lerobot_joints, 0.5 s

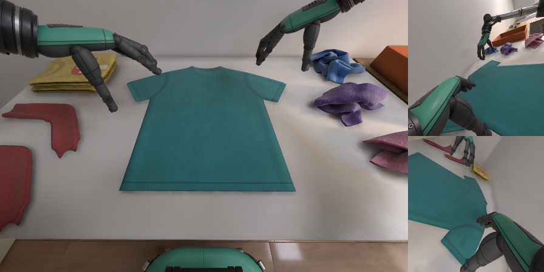R joints 121 51 -85 76 119 -77 -45, 637 -211 884, -1 0 -100, 32 95 0, 96, tips 15 -12 123, 21 106 124, 4 106 125, -13 107 122, -28 104 102. L joints 70 69 -28 124 100 -62 6, 505 142 903, 1 -36 -93, -70 67 -27, 96, tips 15 12 123, 21 -106 124, 4 -106 125, -13 -107 122, -28 -104 102. Torso joints 79. Base. Head 0 32. Camera 247 0 1084, 59 0 -81, 0 -100 0
{"right_j1.pos": 120.6, "right_j2.pos": 50.7, "right_j3.pos": -84.6, "right_j4.pos": 76.4, "right_j5.pos": 118.7, "right_j6.pos": -77.1, "right_j7.pos": -45.2, "right_grip.pos": 100, "right_thumb_x.pos": 15.0, "right_thumb_y.pos": -12.1, "right_thumb_z.pos": 123.1, "right_index_x.pos": 21.1, "right_index_y.pos": 105.7, "right_index_z.pos": 124.2, "right_middle_x.pos": 4.0, "right_middle_y.pos": 106.4, "right_middle_z.pos": 125.3, "right_ring_x.pos": -12.5, "right_ring_y.pos": 106.7, "right_ring_z.pos": 121.6, "right_little_x.pos": -28.1, "right_little_y.pos": 104.4, "right_little_z.pos": 102.2, "left_j1.pos": 69.8, "left_j2.pos": 69.2, "left_j3.pos": -27.9, "left_j4.pos": 124.2, "left_j5.pos": 100.5, "left_j6.pos": -62.4, "left_j7.pos": 6.4, "left_grip.pos": 100, "left_thumb_x.pos": 15.1, "left_thumb_y.pos": 12.0, "left_thumb_z.pos": 123.1, "left_index_x.pos": 21.1, "left_index_y.pos": -105.7, "left_index_z.pos": 124.2, "left_middle_x.pos": 4.0, "left_middle_y.pos": -106.3, "left_middle_z.pos": 125.3, "left_ring_x.pos": -12.5, "left_ring_y.pos": -106.9, "left_ring_z.pos": 121.5, "left_little_x.pos": -28.1, "left_little_y.pos": -104.4, "left_little_z.pos": 102.2, "t1.pos": 79.4, "forward.pos": 0.0, "left.pos": 0.0, "turn_left.pos": 0.0, "pan.pos": -0.1, "tilt.pos": 32.0}

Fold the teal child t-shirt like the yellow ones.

{"right_j1.pos": 120.6, "right_j2.pos": 50.8, "right_j3.pos": -84.6, "right_j4.pos": 76.5, "right_j5.pos": 118.7, "right_j6.pos": -77.1, "right_j7.pos": -45.1, "right_grip.pos": 100, "right_thumb_x.pos": 14.9, "right_thumb_y.pos": -12.0, "right_thumb_z.pos": 123.1, "right_index_x.pos": 21.1, "right_index_y.pos": 105.6, "right_index_z.pos": 124.3, "right_middle_x.pos": 3.9, "right_middle_y.pos": 106.3, "right_middle_z.pos": 125.3, "right_ring_x.pos": -12.6, "right_ring_y.pos": 106.7, "right_ring_z.pos": 121.6, "right_little_x.pos": -28.2, "right_little_y.pos": 104.3, "right_little_z.pos": 102.2, "left_j1.pos": 93.4, "left_j2.pos": 64.3, "left_j3.pos": -51.1, "left_j4.pos": 124.9, "left_j5.pos": 95.9, "left_j6.pos": -64.4, "left_j7.pos": 7.7, "left_grip.pos": 100, "left_thumb_x.pos": 15.0, "left_thumb_y.pos": 12.0, "left_thumb_z.pos": 123.1, "left_index_x.pos": 21.1, "left_index_y.pos": -105.7, "left_index_z.pos": 124.2, "left_middle_x.pos": 4.0, "left_middle_y.pos": -106.2, "left_middle_z.pos": 125.3, "left_ring_x.pos": -12.5, "left_ring_y.pos": -106.9, "left_ring_z.pos": 121.5, "left_little_x.pos": -28.1, "left_little_y.pos": -104.4, "left_little_z.pos": 102.2, "t1.pos": 79.0, "forward.pos": 0.1, "left.pos": 0.0, "turn_left.pos": 0.0, "pan.pos": 0.0, "tilt.pos": 32.0}
